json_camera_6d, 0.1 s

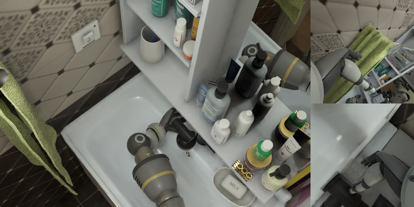R 113 58 1401, 98 4 20, -7 -84 53, 72, tips 13 -4 105, 17 79 107, 3 82 105, -10 83 102, -23 82 89. L -316 92 692, 86 -39 33, 50 78 -38, 81, tips 13 10 103, 18 -89 104, 3 -90 105, -11 -90 102, -24 -88 86. Camera 2186, 2 -39 -92
{"right": {"position": [0.113, 0.058, 1.401], "rotation": [-0.189, 0.535, 0.823, -0.070, -0.844, 0.532], "gripper": 0.072, "thumb": [0.013, -0.004, 0.105], "index": [0.017, 0.079, 0.107], "middle": [0.003, 0.082, 0.105], "ring": [-0.010, 0.083, 0.102], "little": [-0.023, 0.082, 0.089]}, "left": {"position": [-0.316, 0.092, 0.692], "rotation": [0.112, -0.493, -0.863, 0.500, 0.778, -0.379], "gripper": 0.081, "thumb": [0.013, 0.010, 0.103], "index": [0.018, -0.089, 0.104], "middle": [0.003, -0.090, 0.105], "ring": [-0.011, -0.090, 0.102], "little": [-0.024, -0.088, 0.086]}}

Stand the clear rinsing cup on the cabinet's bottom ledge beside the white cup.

{"right": {"position": [0.120, 0.057, 1.402], "rotation": [-0.184, 0.541, 0.821, -0.070, -0.840, 0.538], "gripper": 0.072, "thumb": [0.013, -0.001, 0.106], "index": [0.017, 0.085, 0.106], "middle": [0.003, 0.081, 0.106], "ring": [-0.010, 0.083, 0.103], "little": [-0.023, 0.082, 0.089]}, "left": {"position": [-0.316, 0.092, 0.692], "rotation": [0.111, -0.493, -0.863, 0.501, 0.778, -0.379], "gripper": 0.081, "thumb": [0.013, 0.010, 0.103], "index": [0.018, -0.089, 0.104], "middle": [0.003, -0.090, 0.105], "ring": [-0.011, -0.090, 0.102], "little": [-0.024, -0.088, 0.086]}}
